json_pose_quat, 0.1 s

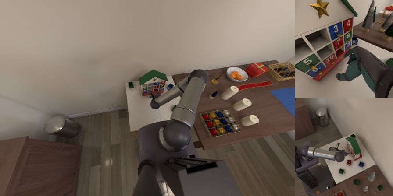R 508 -20 89, 56 28 -77, 45 -89 0, 44, tips 15 7 124, 15 87 125, 6 44 74, -10 41 66, -22 39 59. Base. Camera 8 140 934, 49 -9 -87, -19 -98 0
{"arm": {"position": [0.508, -0.020, 0.089], "rotation": [0.077, -0.916, -0.219, -0.327], "gripper": 0.044, "thumb": [0.015, 0.007, 0.124], "index": [0.015, 0.087, 0.125], "middle": [0.006, 0.044, 0.074], "ring": [-0.010, 0.041, 0.066], "little": [-0.022, 0.039, 0.059]}, "base": [0.000, 0.000, 0.000]}

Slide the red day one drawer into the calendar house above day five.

{"arm": {"position": [0.490, -0.091, 0.083], "rotation": [0.119, -0.882, -0.339, -0.306], "thumb": [0.015, 0.006, 0.125], "little": [-0.021, 0.039, 0.059]}}
